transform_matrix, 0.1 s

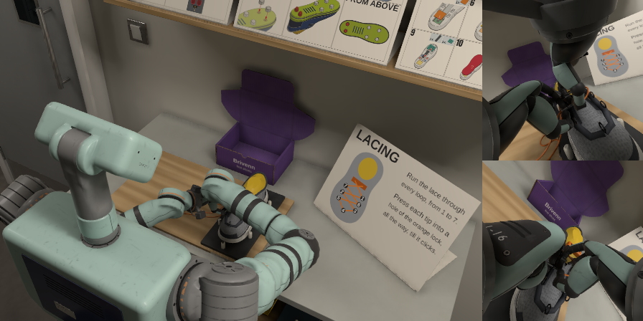R 494 13 98, 0 0 -100, 100 -8 0, 0, tips 15 32 90, 21 43 93, 6 37 54. L 495 36 93, 33 -50 -80, -93 -4 -36, 0, tips 15 -29 90, 16 -46 90, 6 -37 54. Base. Camera -366 -492 1150, 66 37 -65, 49 -87 0
right matrix: 0.083 0.997 -0.004 0.494 0.997 -0.083 0.002 0.013 0.002 -0.004 -1.000 0.098; gripper: 0.000; thumb: 0.015 0.032 0.090; index: 0.021 0.043 0.093; middle: 0.006 0.037 0.054
left matrix: -0.146 -0.931 0.335 0.495 -0.866 -0.043 -0.498 0.036 0.478 -0.363 -0.800 0.093; gripper: 0.000; thumb: 0.015 -0.029 0.090; index: 0.016 -0.046 0.090; middle: 0.006 -0.037 0.054
base: 0.000 0.000 0.000

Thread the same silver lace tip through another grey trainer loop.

right matrix: 0.067 0.998 -0.006 0.492 0.998 -0.067 -0.004 0.018 -0.004 -0.006 -1.000 0.098; thumb: 0.015 0.038 0.088; index: 0.017 0.037 0.088
left matrix: -0.149 -0.931 0.334 0.495 -0.865 -0.041 -0.500 0.033 0.479 -0.363 -0.799 0.094; gripper: 0.007; thumb: 0.015 -0.026 0.091; index: 0.015 -0.054 0.092; middle: 0.006 -0.036 0.060
